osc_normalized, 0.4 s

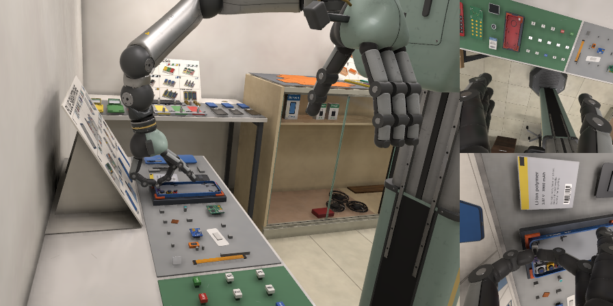R 496 -331 890, -22 7 -97, -96 15 23, 2, tips 0 -12 129, 23 91 138, 0 8 131, -23 91 138. L 408 197 1191, 0 0 -100, 0 -100 0, 126, tips 0 76 145, 23 -74 147, 0 -74 147, -23 -74 147. Base. Camera 769 556 1282, -45 -84 -30, -89 44 9

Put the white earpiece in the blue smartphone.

[0.000, 0.000, 0.000, 0.000, 0.000, 0.000, 0.97, 0.000, -0.022, 0.010, 0.000, 0.000, 0.000, 0.000, 0.034, 0.016, 0.000, 0.000, 0.000, 0.000, 0.000, 0.000, 0.000, 0.000, 0.000, -1.00, 0.000, 0.000, 0.000, 0.000, 0.000, 0.000, 0.000, 0.000, 0.000, 0.000, 0.000, 0.000, 0.000, 0.000, 0.000]
